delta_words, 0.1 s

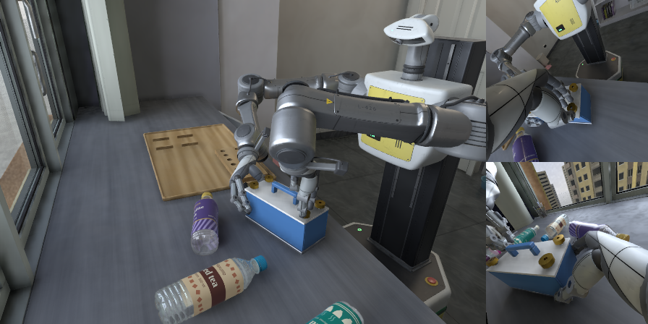R 49 481 755, 53 58 -62, -76 0 -65, 85, tips 10 0 134, 26 104 137, 8 98 136, -11 46 60. L 136 405 609, 0 100 1, -36 1 -93, 17, tips 16 -35 133, 26 -69 136, 7 -66 136, -11 -47 60. Base. Camera 521, 0 43 90, 100 0 0

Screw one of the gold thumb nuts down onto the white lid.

R up 1 tipaway 0 close 15t494531499i499496501m500481498r500500500 L right 1 up 5 away 1 ccw 19 open 3t499503500i500498500m500497500r500501502 B500500500
